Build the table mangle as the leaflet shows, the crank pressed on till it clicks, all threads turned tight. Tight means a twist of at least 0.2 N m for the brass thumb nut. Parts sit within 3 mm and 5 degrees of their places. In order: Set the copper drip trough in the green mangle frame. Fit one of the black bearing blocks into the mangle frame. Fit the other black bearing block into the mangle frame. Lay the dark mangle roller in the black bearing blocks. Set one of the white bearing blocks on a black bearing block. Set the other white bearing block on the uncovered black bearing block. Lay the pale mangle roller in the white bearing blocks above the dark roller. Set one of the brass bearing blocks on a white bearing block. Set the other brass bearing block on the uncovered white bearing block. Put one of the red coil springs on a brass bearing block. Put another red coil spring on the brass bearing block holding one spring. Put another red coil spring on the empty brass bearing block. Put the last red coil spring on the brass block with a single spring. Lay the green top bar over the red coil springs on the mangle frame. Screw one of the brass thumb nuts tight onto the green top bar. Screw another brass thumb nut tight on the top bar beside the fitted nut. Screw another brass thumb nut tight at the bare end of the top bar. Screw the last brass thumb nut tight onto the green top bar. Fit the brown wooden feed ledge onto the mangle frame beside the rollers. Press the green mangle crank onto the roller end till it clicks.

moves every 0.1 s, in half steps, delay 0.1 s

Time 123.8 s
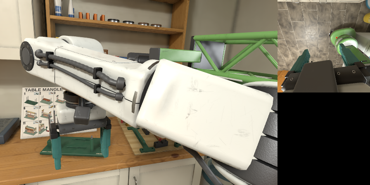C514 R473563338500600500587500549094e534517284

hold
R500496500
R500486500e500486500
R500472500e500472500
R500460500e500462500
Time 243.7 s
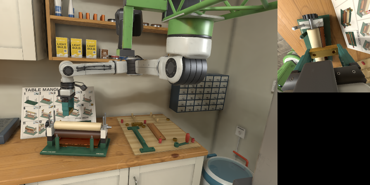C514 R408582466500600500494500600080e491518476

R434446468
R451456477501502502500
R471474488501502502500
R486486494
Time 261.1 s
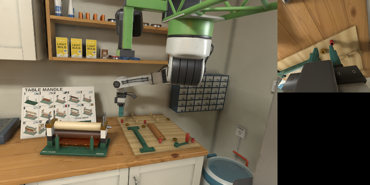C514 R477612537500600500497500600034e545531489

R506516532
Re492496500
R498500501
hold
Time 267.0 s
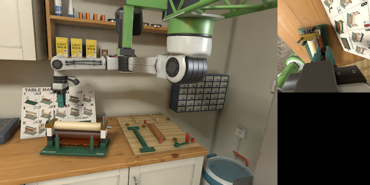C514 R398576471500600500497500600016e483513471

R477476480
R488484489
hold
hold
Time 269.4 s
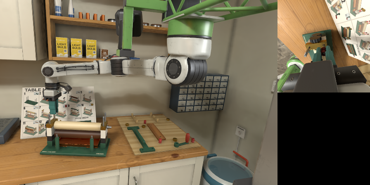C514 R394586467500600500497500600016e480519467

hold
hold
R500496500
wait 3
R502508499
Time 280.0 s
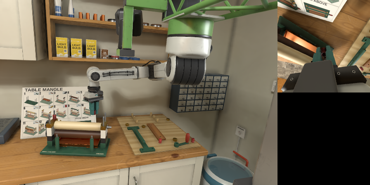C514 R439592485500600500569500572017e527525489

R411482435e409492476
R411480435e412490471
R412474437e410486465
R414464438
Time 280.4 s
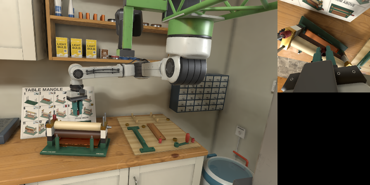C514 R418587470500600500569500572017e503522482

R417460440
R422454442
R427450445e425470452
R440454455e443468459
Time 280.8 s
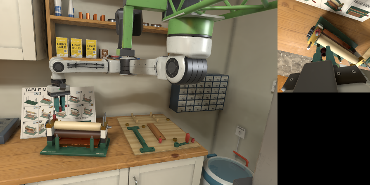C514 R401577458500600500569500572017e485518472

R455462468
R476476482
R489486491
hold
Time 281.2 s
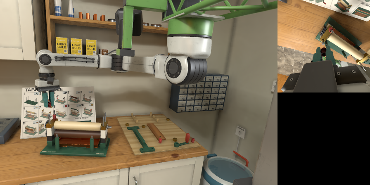C514 R394572453500600500569500572017e479514467

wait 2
R500500500
R500502500
R500518500
R501534502
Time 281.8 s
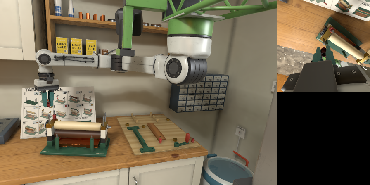C514 R394573453500600500569500572017e479515467

R501538502
R500534500
R499532498
R499530498
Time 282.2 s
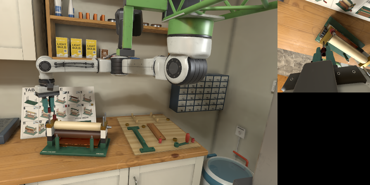C514 R394581453500600500569500572017e479520466

R502530499
R500526500e499510498
R500516500e500498500
Re500498500
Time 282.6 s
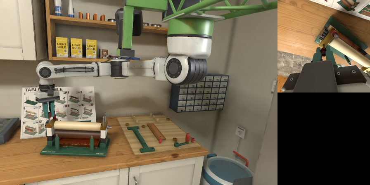C514 R394586453500600500569500572017e479522466

hold
hold
hold
R500506500
R500516500
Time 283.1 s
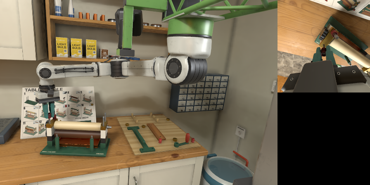C514 R394587453500600500569500572017e479522466

R500526500
R502530499
R502528499
R500518500500498500511
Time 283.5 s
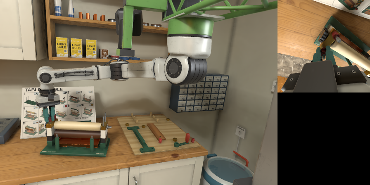C514 R394593453500600500569500572017e479526465

R499508498
R499502498500500500500
hold
hold
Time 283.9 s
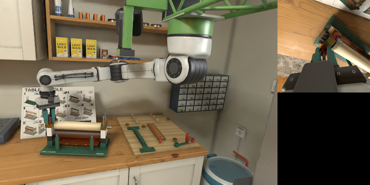C514 R394594453500600500569500573028e479527465

hold
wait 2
R500488500
R500474500
R500450500
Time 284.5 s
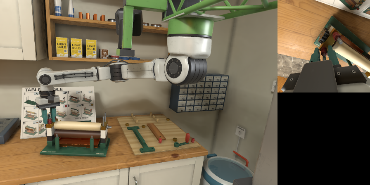C514 R394593453500600500569500573028e479526465

R502432501e503458510
R510426505
R521436513500502500500
R536468522500504500500
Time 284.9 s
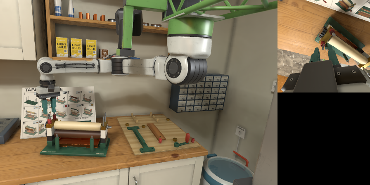C514 R396578454500600500569500572028e481518468

R552498534500506500500
R570524544500508500500e565514547
R582534548500510500500e580516551
R590534550499510498500e588516548
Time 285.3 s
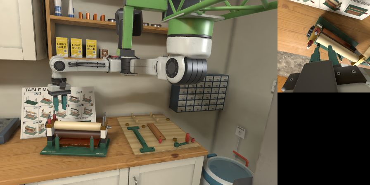C514 R410581463500600501573500568028e495520478

R596526548499510498500e593514545
R599518545500510500500
R601510544500510500500
R602506540499512498500e601506528
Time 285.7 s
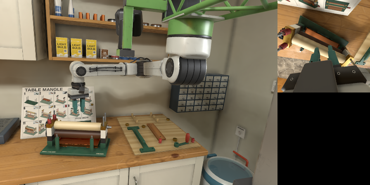C514 R431585473500600500578500563028e516523487

R601506536499512498506e601502522
R604510533500510500500e607506515
R606516531500510500500e609510508
R604522525499512498500e605512501
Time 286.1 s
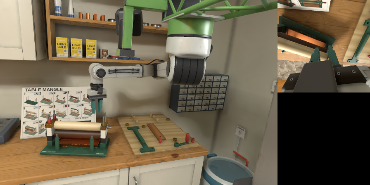C514 R453587480499600500583500556033e539524490

R605526520499512498500e601514494
R606528518499510498500e607514488
R607530515500510500500e605514481
R605532510500510500500e605512474
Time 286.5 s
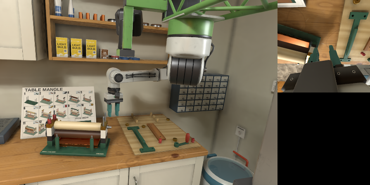C514 R475593484500600500587500549034e561527488

R604532506500510500500
R605532501499510498500
R604532498499510498500
R605534495500512500500e597508447
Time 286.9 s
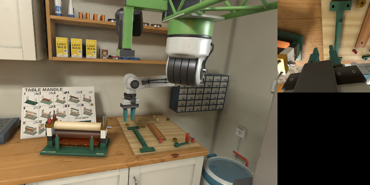C514 R498600485500600500590500543034e583531479

R606534493500512500500
R605532489500510500500
R602532486500510500500
R601532482499510498500e580498427
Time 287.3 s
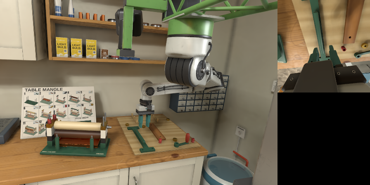C514 R520608482500600500594500535034e603532465

R597530481499508498500e572492428
R584526481500508500500e559494432
R566520484500506500500
R539512490
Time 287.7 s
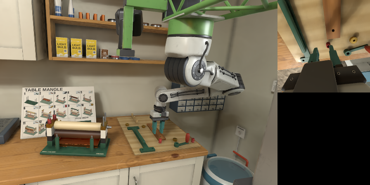C514 R538613479500600500596500530034e616531451

hold
hold
hold
R500502500
R500506500500502500500
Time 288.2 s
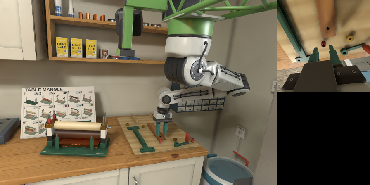C514 R540614478500600500596500530034e617531449

R498512501
R498518501
R501524502
R500530500
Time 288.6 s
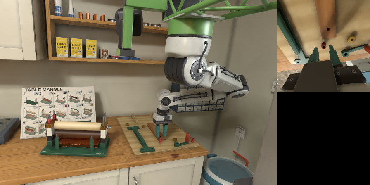C514 R540618478500600500596500529034e616534449

R498532501
R500532500
R500528500
R500522500
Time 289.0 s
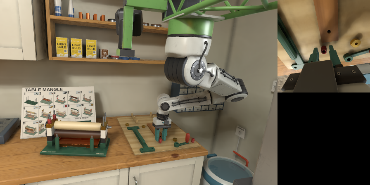C514 R540625478500600500596500529034e615539448

R500512500
hold
hold
R500500500500500500475
hold
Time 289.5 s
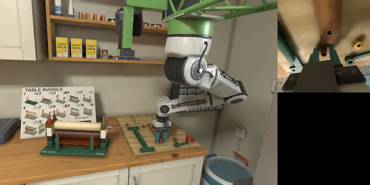C514 R540626478500600500596500529034e615540448

hold
R499498498
hold
hold
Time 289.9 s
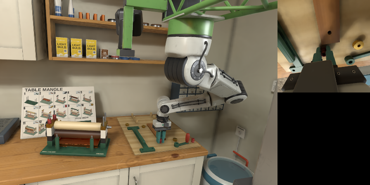C514 R540626478500600500596500529016e615540448

hold
hold
R500488500
R498474501
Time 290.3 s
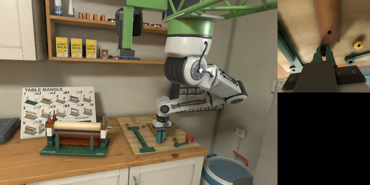C514 R540625478500600500596500529016e615539448

R490454507e497470518
R477440515
R456436526
R436438536
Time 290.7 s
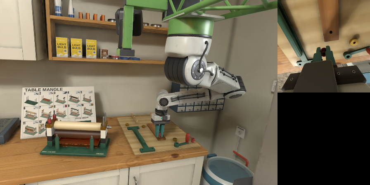C514 R535614481500600500596500529016e613533454

R419444542
R408448541e424482580
R401450532
R399450525
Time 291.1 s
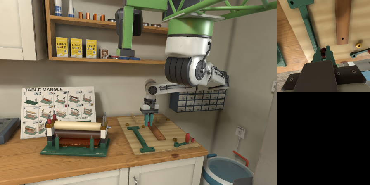C514 R516603490500600500596500529016e598529470

R399448512
R399448499e414478555
R402448486
R403446475
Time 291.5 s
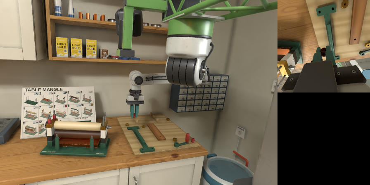C514 R494592490500600500596500529016e580526482

R403448465
R407450455
R413452447e410472526
R422456442
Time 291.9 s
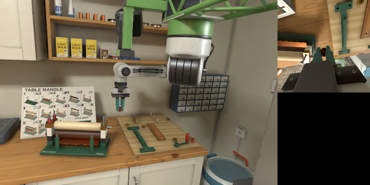C514 R477582482500600500596500529016e565523488

R436464446500500500500
R453474456
R471482473
R486490488
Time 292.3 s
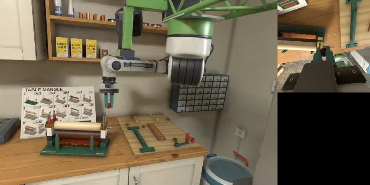C514 R464575472501600500596499529016e547518491

hold
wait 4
R502500499
hold
hold
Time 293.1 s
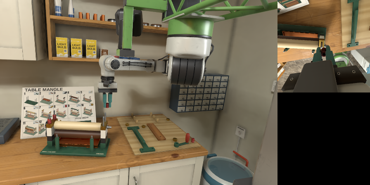C514 R463575471500600500596500529016e547518491

R500500500
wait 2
R493510490
R488520483
R489522485
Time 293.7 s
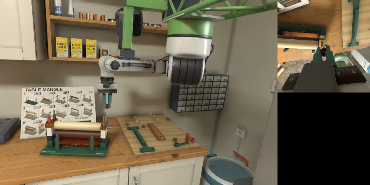C514 R462577470500600500596500529016e545520491

R493520492
R497524497
R500528500
R502530499
